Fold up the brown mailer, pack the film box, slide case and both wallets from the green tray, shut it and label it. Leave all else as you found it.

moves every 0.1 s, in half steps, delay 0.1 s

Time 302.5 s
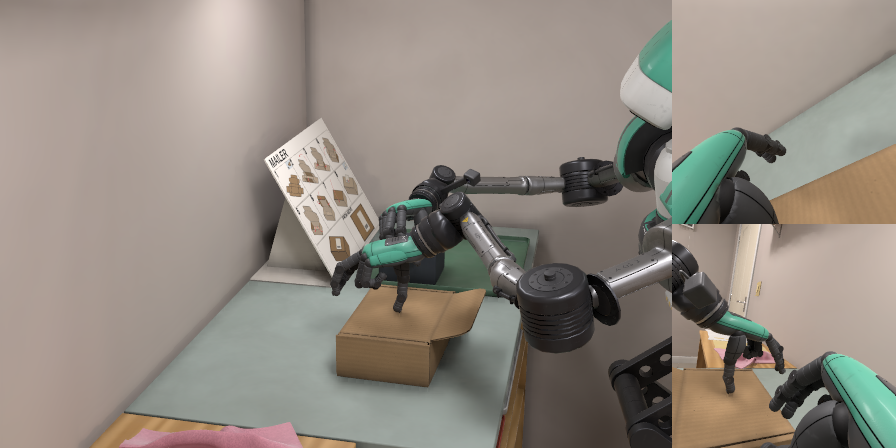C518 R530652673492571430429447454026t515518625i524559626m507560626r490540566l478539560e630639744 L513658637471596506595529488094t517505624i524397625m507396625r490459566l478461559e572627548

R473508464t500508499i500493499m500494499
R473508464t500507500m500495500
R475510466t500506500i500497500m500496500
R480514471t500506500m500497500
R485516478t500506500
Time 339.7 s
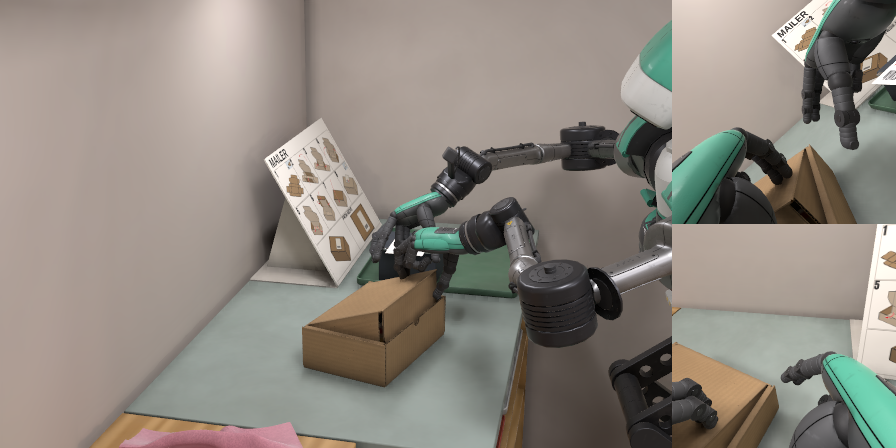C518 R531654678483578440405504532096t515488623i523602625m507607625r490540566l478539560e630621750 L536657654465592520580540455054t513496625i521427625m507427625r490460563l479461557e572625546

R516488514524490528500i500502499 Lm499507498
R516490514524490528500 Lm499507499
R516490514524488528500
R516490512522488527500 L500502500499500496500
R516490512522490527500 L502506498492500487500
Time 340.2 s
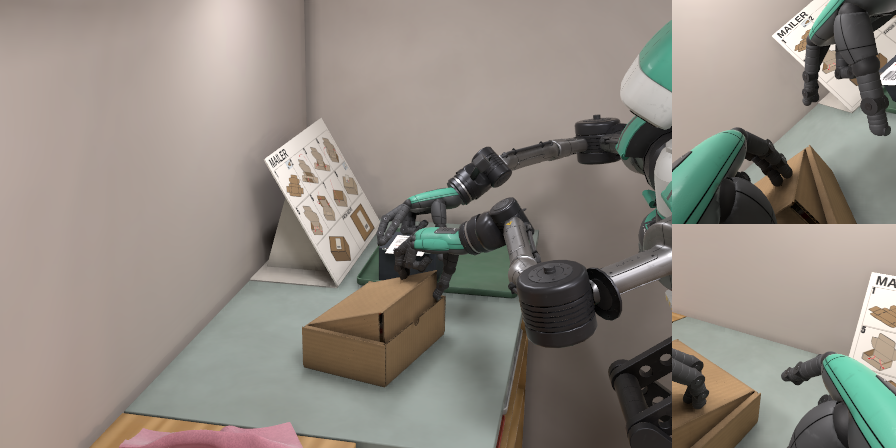C518 R535651683469584455405475520096t515488623i523602626m507607625r490540566l478539560e639618753 L536657654465592520580540455054t513497625i521427625m506429625r490460563l479461557e572625546

R516490514522490527500 L504508499487500478500e490478515
R516490514522490527500 L507508497486500474500
R516492514522490527500 L509510495486500474500m501498500
R516492514524490530500 L511512494485500476500m501494501
R516492514524490528500 L511514495487500478500m502490501
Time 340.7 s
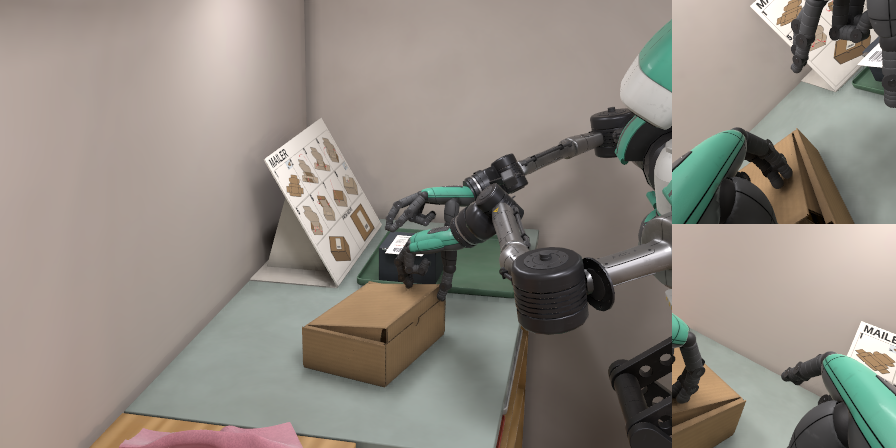C518 R538648687449581470415448503096t515488623i523601626m507607625r490540566l478539560e649613754 L538660652485599509586517451050t513492625i521427625m507429624r490460563l479461557e570621550

R516492514522490527500 L508516497492500485500m501491501
R516492514522490527500 L507518497i500501500m500497501
R516492514524488528500 L502518498498500498500i500503500m499504500
R515492510521490525500 L500514498i500504500m499506499
R509496507512494516500 L500510500i500504500m499509499
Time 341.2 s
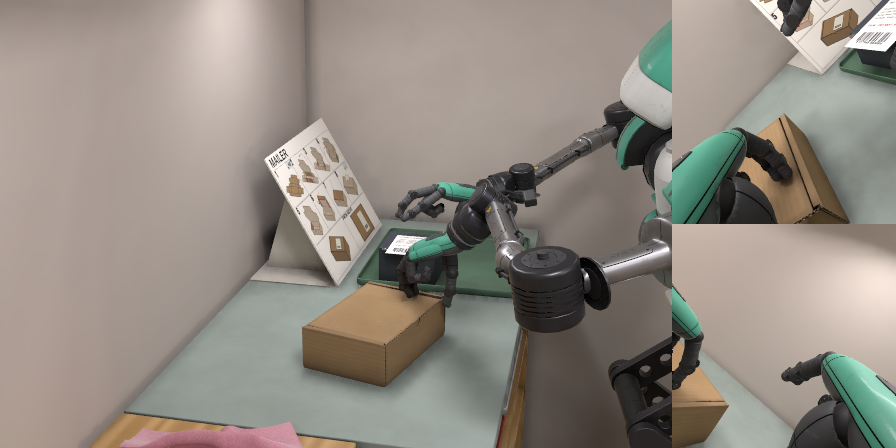C518 R542646691435573480429432485096t515488623i523601626m507607625r490540566l478539560e656609755 L540663652492600505587509451051t513492625i521428625m507425625r490460563l479461557e569621551

Lm500505499
Lm500501500
Li500502499m500498500
Li500501499
Li501500499
R500498500
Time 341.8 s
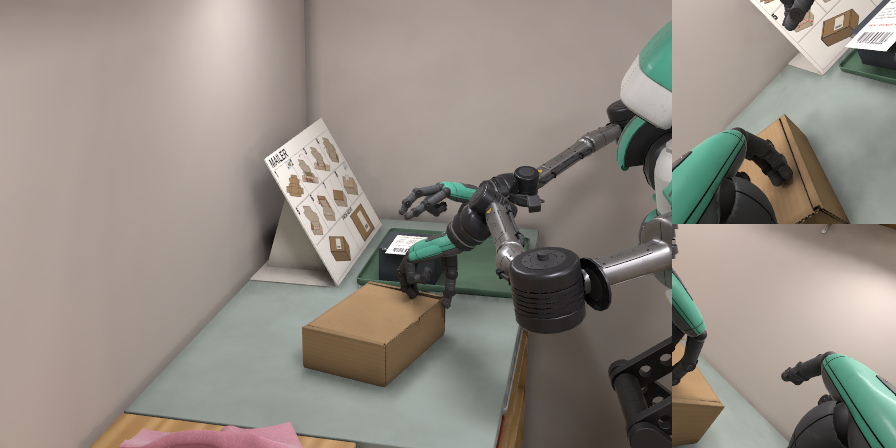C518 R542646691432571481432429481096t515488623i523601626m507607625r490540566l478539560e657608754 L539663652492599505587510451049t513492626i521428625m507429624r490460563l479461557e569622551

Li501500500
Li500500502m500500501
Li499502502
Li499503501
Li499502501
Li500501500
Li500500499m500500499
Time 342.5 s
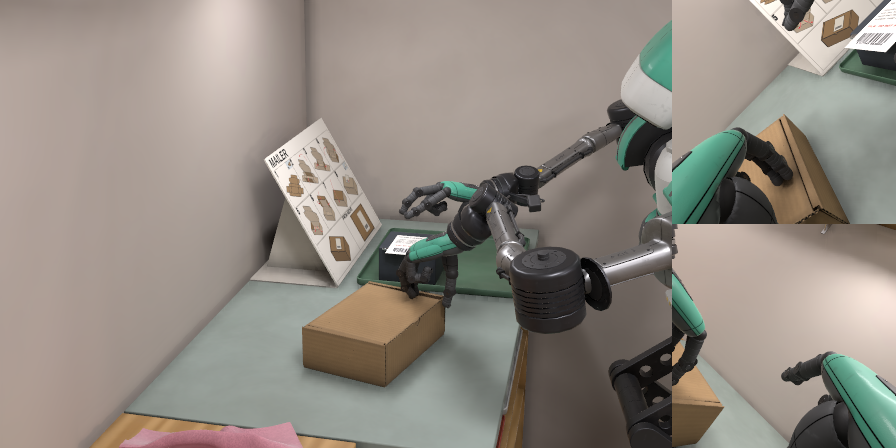C518 R542646691432570481432429482096t515488623i523601626m507607625r490540566l478539560e657608754 L540663652491599506586510451049t513492626i520429626m507428625r490460563l479461557e569622551

Li501497499
L500508498i502495499
Li502496499
Li502497499
Li501499501m500500501
Li499502502
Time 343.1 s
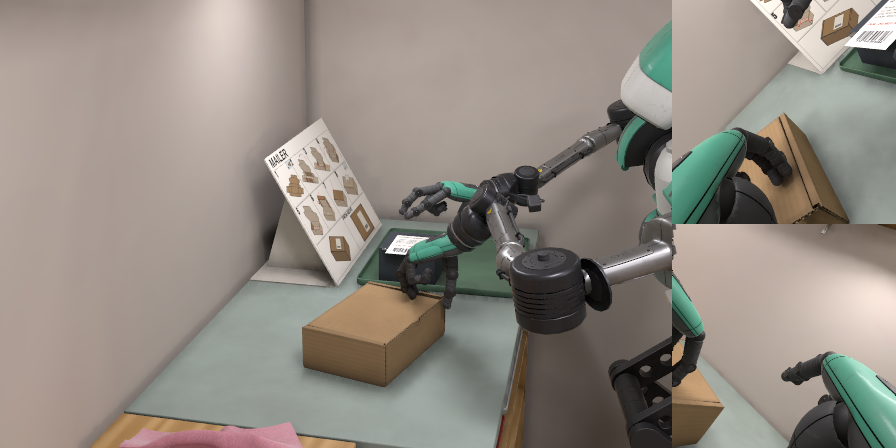C518 R542646691432570481432429481096t515488623i523601626m507607625r490540566l478539560e657608754 L540664652492600505587510451050t513492626i522425624m507428624r490460563l479461557e569622551

Li497507501m500499502
Li496507501
Li497508500
Li498507499m500500499
Li500506498
